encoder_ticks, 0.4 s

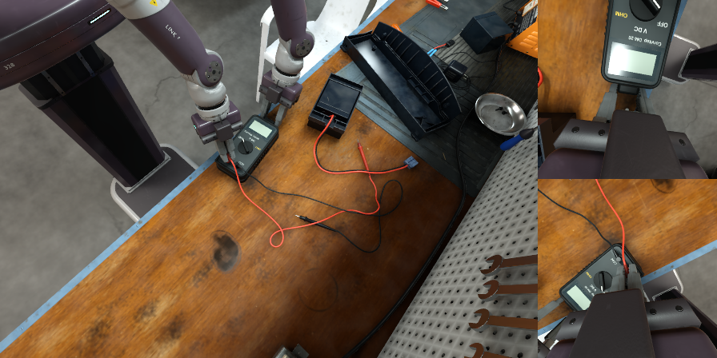R joints -50 50 45 59 -47 26 111, 407 111 73, 32 -12 -94, -33 -95 1, 8. L joints 29 44 71 44 37 33 -143, 396 290 23, 5 -34 -94, -99 -15 0, 36. Torso joints 938. Camera 672 -90 693, -22 33 -92, 74 66 6
1482,2619,2562,2722,1518,2341,3312,8,2373,2553,2855,2552,2464,2423,421,36,938

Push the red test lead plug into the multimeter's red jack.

1488,2629,2560,2714,1516,2339,3310,0,2372,2555,2853,2552,2462,2423,424,0,938
